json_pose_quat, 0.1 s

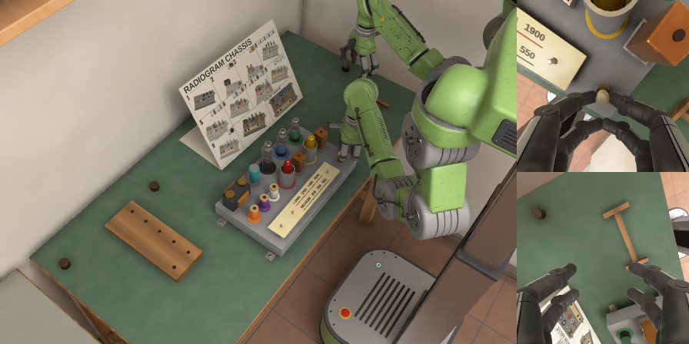R 475 -267 183, 0 0 -100, -92 38 0, 64, tips 19 -40 146, 18 40 146, -18 40 146, -18 -40 147. L 344 -24 94, 0 0 -100, 56 -83 0, 10, tips 18 13 146, 18 -14 146, -18 -5 142, -18 5 143. Base. Camera -32 921 1341, 35 -47 -81, -79 -61 1
{"right": {"position": [0.475, -0.267, 0.183], "rotation": [0.002, -0.555, 0.832, 0.002], "gripper": 0.064, "thumb": [0.019, -0.040, 0.146], "index": [0.018, 0.040, 0.146], "middle": [-0.018, 0.040, 0.146], "ring": [-0.018, -0.040, 0.147]}, "left": {"position": [0.344, -0.024, 0.094], "rotation": [0.000, 0.957, 0.291, 0.000], "gripper": 0.010, "thumb": [0.018, 0.013, 0.146], "index": [0.018, -0.014, 0.146], "middle": [-0.018, -0.005, 0.142], "ring": [-0.018, 0.005, 0.143]}, "base": [0.000, 0.000, 0.000]}

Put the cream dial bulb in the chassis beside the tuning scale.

{"right": {"rotation": [0.002, -0.555, 0.832, 0.001], "thumb": [0.019, -0.040, 0.147]}, "left": {"position": [0.342, -0.015, 0.094], "rotation": [0.000, 0.999, 0.042, 0.000], "gripper": 0.000, "thumb": [0.019, -0.006, 0.136], "index": [0.018, 0.013, 0.132], "middle": [-0.018, 0.013, 0.132], "ring": [-0.018, -0.013, 0.133]}}
